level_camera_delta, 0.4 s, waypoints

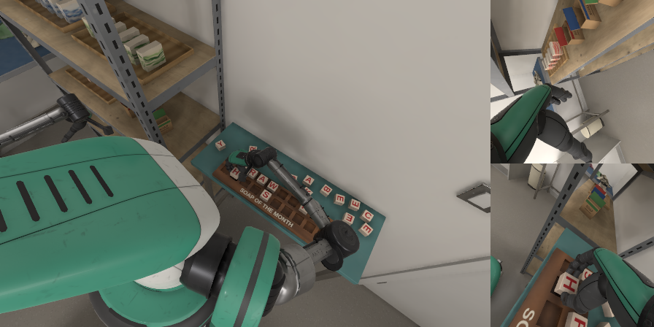R 0 819 458, -4 100 -2, -80 -2 60, 31, tips 15 22 124, 24 68 126, 7 69 125, -10 42 56, -22 42 51. L -587 659 522, -69 70 -20, 1 -27 -96, 96, tips 15 12 123, 21 -106 124, 4 -106 125, -13 -107 122, -28 -104 102. Base. Camera 879, 4 85 52, 100 -5 0

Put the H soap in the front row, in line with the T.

R500504500500500500485t501516496i499491498m499493498r500500500l501499501 L500499500 B500500500
